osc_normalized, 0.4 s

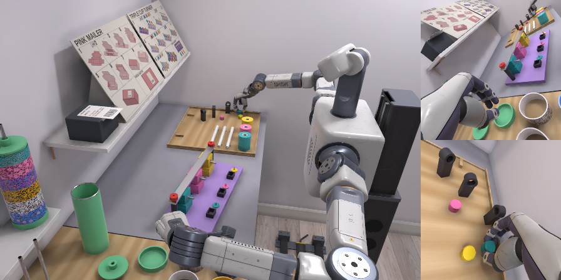R 439 -697 34, 0 0 -100, 87 -50 0, 16, tips 15 31 124, 23 61 125, 6 63 125, -10 40 62, -21 40 55. L 490 424 172, 17 -29 -94, -47 81 -34, 5, tips 15 -37 124, 24 -57 125, 6 -56 126, -10 -40 66, -22 -39 60. Base. Camera 290 1060 861, 15 -85 -50, -98 -18 1

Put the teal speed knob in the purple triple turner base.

[0.033, 0.185, 0.433, -0.006, 0.002, 0.006, 0.98, 0.000, 0.000, 0.000, 0.000, 0.000, 0.000, 0.000, 0.000, 0.000, 0.001, 0.002, -0.017, -0.004, -0.001, -0.009, 0.000, 0.000, 0.000, 0.000, 0.000, 0.000, 0.90, 0.000, 0.000, 0.000, 0.000, 0.000, 0.000, 0.000, 0.000, 0.000, 0.000, 0.000, 0.000, 0.000, 0.000, 0.000, 0.000, 0.000, 0.000]
